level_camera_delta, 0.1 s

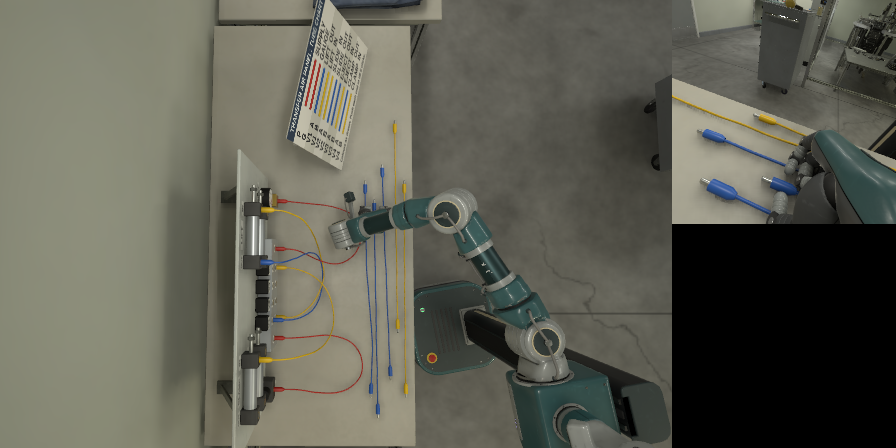R 121 1318 151, 0 91 41, 100 -1 1, 12, tips 18 28 106, 17 66 108, 6 44 74, -10 40 66, -21 39 59. Camera 1320, 0 100 7, 100 0 0

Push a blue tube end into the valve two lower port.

R500505500500500500501t500499500i500500500m500500499r500500500l500500500
